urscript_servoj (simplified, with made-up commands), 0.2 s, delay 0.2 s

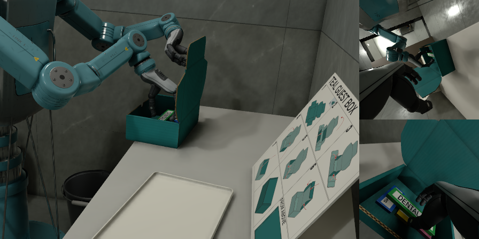R joints 58 0 -63 88 9 -97 68, 528 35 52, -1 0 -100, 99 -12 -1, 44, tips 15 17 124, 21 76 125, 4 77 126. L joints 35 47 -13 96 109 -63 -133, 567 240 177, 83 -42 -37, 45 89 0, 58, tips 15 -10 124, 21 -83 125, 4 -83 125. Torso joints 269. Camera 746 -1101 456, -14 93 -34, 98 17 7
right: servoj([1.0050, -0.0021, -1.0937, 1.5377, 0.1553, -1.6976, 1.1876])
right: rq_move(137)
right: set_thumb([0.015, 0.017, 0.124])
right: set_index([0.021, 0.076, 0.125])
right: set_middle([0.004, 0.077, 0.126])
left: servoj([0.6034, 0.8179, -0.2289, 1.6772, 1.9041, -1.0949, -2.3168])
left: rq_move(101)
left: set_thumb([0.015, -0.010, 0.124])
left: set_index([0.021, -0.083, 0.125])
left: set_middle([0.004, -0.083, 0.125])
set_torso([0.269])

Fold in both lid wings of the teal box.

right: servoj([1.0666, 0.0885, -1.0256, 1.7228, 0.2951, -1.7608, 1.0282])
right: rq_move(116)
right: set_thumb([0.015, 0.014, 0.124])
right: set_index([0.021, 0.080, 0.125])
right: set_middle([0.004, 0.080, 0.126])
